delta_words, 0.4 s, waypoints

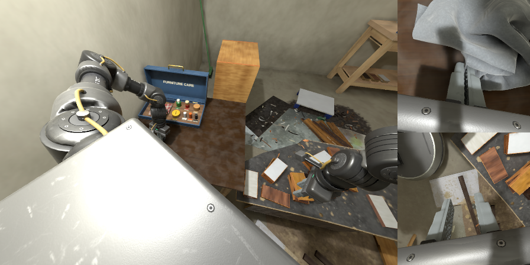R 361 503 105, 0 100 0, 68 0 74, 31. L -234 695 429, -13 96 -23, -89 -1 45, 2. Head 42 55. Camera 719, 0 82 57, 100 0 0

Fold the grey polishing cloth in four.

R near 1 tipaway 0 L right 30 up 64 near 2 tipnear 2 ccw 6 tipleft 3 open 3 E499500
